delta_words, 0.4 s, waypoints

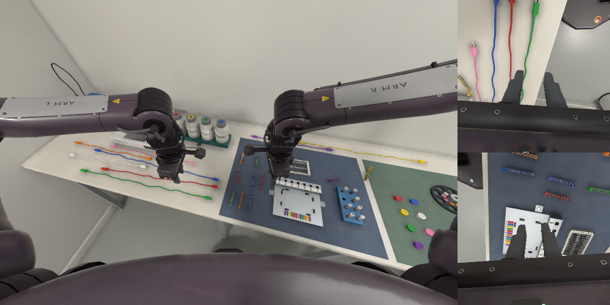R 154 479 272, 8 100 0, -4 0 100, 22. L -180 477 268, -9 100 1, -12 0 -99, 30. Base. Head 0 52. Camera 674, 0 79 61, 100 0 0

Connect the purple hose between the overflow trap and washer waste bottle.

R left 7 up 1 away 1 tipaway 0 L left 7 down 2 away 1 tipaway 0 B503479488
